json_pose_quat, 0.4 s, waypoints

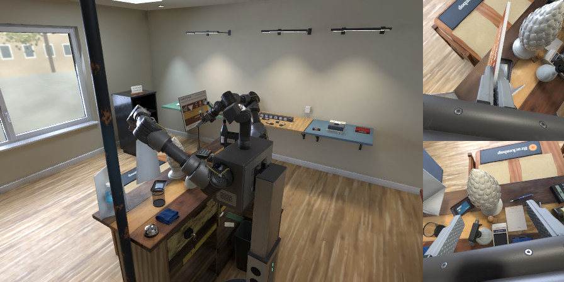R 524 -248 453, 71 10 -69, 15 -99 0, 96. L 704 129 431, 40 -48 -78, -84 -53 -11, 3. Base. Camera -484 1062 1001, 53 -76 -38, -82 -57 0
{"right": {"position": [0.524, -0.248, 0.453], "rotation": [0.028, -0.918, -0.067, -0.391], "gripper": 0.096}, "left": {"position": [0.704, 0.129, 0.431], "rotation": [0.111, 0.817, -0.473, 0.311], "gripper": 0.003}, "base": [0.000, 0.000, 0.000]}

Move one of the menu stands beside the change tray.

{"right": {"position": [0.524, -0.249, 0.452]}, "left": {"position": [0.765, 0.160, 0.342], "rotation": [0.180, 0.685, -0.647, 0.281], "gripper": 0.000}}
